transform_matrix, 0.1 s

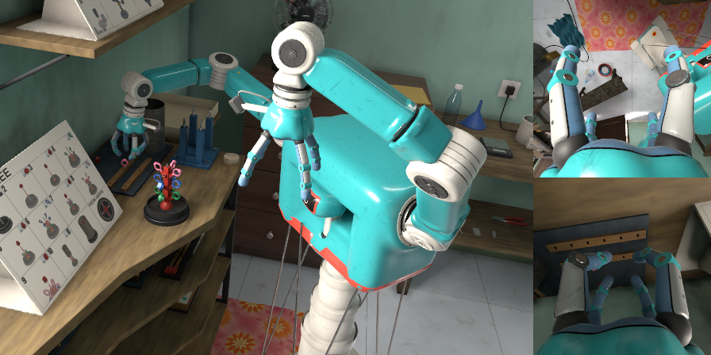R 441 -544 935, 13 -4 -99, 99 -6 13, 42, tips 0 -28 123, 28 0 123, 0 28 123, -28 0 123. L 413 204 1260, 0 0 -100, 0 -100 0, 126, tips 0 73 123, 73 0 123, 0 -73 123, -73 0 123. Base. Camera 864 818 1679, -49 -72 -49, -85 51 10
right matrix: 0.068 0.990 0.127 0.441 0.997 -0.064 -0.037 -0.544 -0.029 0.129 -0.991 0.935; gripper: 0.042; thumb: 0.000 -0.028 0.123; index: 0.028 0.000 0.123; middle: 0.000 0.028 0.123; ring: -0.028 0.000 0.123
left matrix: 1.000 -0.001 -0.003 0.413 -0.001 -1.000 -0.003 0.204 -0.003 0.003 -1.000 1.260; gripper: 0.126; thumb: 0.000 0.073 0.123; index: 0.073 0.000 0.123; middle: 0.000 -0.073 0.123; ring: -0.073 0.000 0.123
base: 0.000 0.000 0.000

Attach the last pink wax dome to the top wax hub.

right matrix: 0.008 0.977 0.214 0.432 0.988 0.026 -0.155 -0.589 -0.157 0.213 -0.964 0.910; thumb: 0.000 -0.027 0.123; index: 0.027 0.000 0.123; middle: 0.000 0.027 0.123; ring: -0.027 0.000 0.123
left matrix: 1.000 -0.002 -0.003 0.413 -0.002 -1.000 -0.003 0.204 -0.003 0.003 -1.000 1.260
